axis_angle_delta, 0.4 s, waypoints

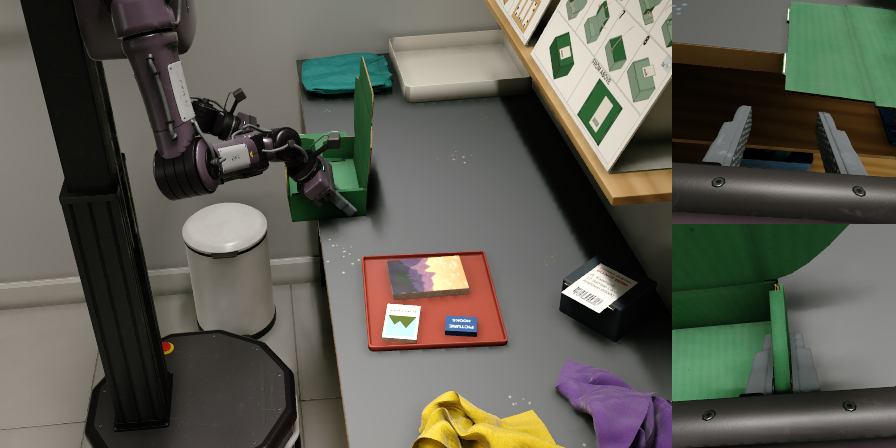R 403 -53 823, 63 -1 -77, -1 -100 0, 9. L 273 303 777, 89 1 -46, 1 -100 0, 54. Base. Camera 277 -1600 1870, 5 82 -57, 100 -9 -4

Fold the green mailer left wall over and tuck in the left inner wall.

right position: -0.1 0.1 -0.9; rotation: 0.17 -0.99 0.00 1.1; gripper: 0.7
left position: 2.2 0.6 3.4; rotation: -0.60 0.33 -0.73 5.3
base: 0.0 0.0 0.0
